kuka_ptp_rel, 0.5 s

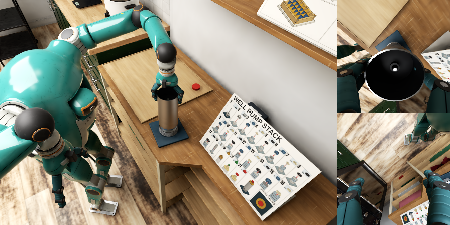R joints -14 105 61 126 -57 108 138, 254 -360 1135, 0 -1 -100, 0 100 -1, 126, tips 0 -75 146, 12 74 147, -12 74 147. L joints 110 47 -80 92 -76 90 56, 479 72 1038, 1 2 -100, 98 -20 0, 87, tips 0 55 145, 12 -49 146, -12 -49 147. Torso joints 470. Base. Camera 558 -613 1730, -7 66 -75, 99 10 -1

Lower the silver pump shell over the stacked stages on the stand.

R: PTP_REL {A1 0.05, A2 0.05, A3 0.07, A4 0.08, A5 0.09, A6 0.01, A7 0.13}
L: PTP_REL {A1 -1.67, A2 0.38, A3 -0.96, A4 1.08, A5 -0.89, A6 -2.54, A7 7.78}
L: GRIP(69.7)
